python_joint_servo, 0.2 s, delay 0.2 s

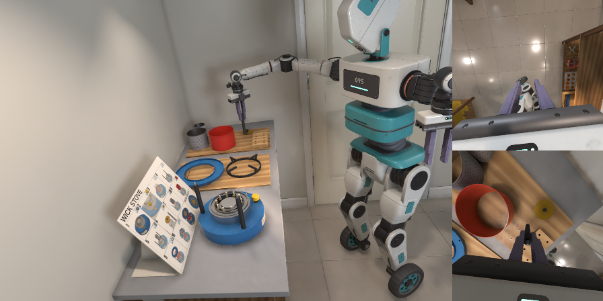R joints 107 68 -116 54 -79 85 -114, 465 -622 157, 0 -1 -100, -99 -15 0, 17. L joints 102 108 -73 135 109 -113 -82, 221 420 257, 0 0 -100, 92 -39 0, 37. Torso joints 399. Base. Camera 1049 992 829, -23 -86 -45, -92 35 -18
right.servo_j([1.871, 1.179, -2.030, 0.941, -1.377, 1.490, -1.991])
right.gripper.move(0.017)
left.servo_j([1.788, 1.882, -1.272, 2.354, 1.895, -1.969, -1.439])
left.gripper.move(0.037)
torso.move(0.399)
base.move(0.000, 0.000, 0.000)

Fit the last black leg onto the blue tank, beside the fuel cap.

right.servo_j([2.002, 1.234, -1.981, 1.378, -1.438, 1.596, -2.090])
right.gripper.move(0.008)
left.servo_j([1.788, 1.883, -1.274, 2.355, 1.894, -1.967, -1.441])
